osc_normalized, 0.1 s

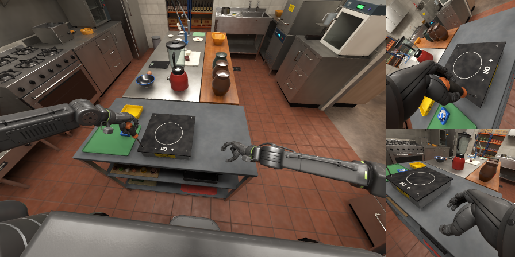R 417 -116 173, -13 51 -85, 97 25 1, 44, tips 12 11 104, 20 67 105, 5 68 105, -8 34 55, -18 33 50. L 461 324 251, -3 1 -100, -88 48 3, 24, tips 13 -19 104, 19 -55 105, 6 -58 105, -9 -36 47, -18 -35 43. Base. Head 6 52. Camera 126 7 719, 62 6 -78, 10 -99 0

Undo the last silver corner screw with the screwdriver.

[0.000, 0.000, 0.000, 0.000, 0.000, 0.000, -0.10, 0.000, 0.000, 0.000, 0.000, 0.000, 0.000, 0.000, 0.000, 0.000, 0.000, 0.000, 0.000, 0.000, 0.000, 0.000, 0.003, 0.000, -0.001, -0.003, -0.011, 0.282, 0.77, 0.000, 0.000, 0.000, 0.000, 0.000, 0.000, 0.000, 0.000, 0.000, 0.000, 0.000, 0.000, 0.000, 0.000, 0.000, 0.000, 0.000, 0.000, 0.000, 0.000]
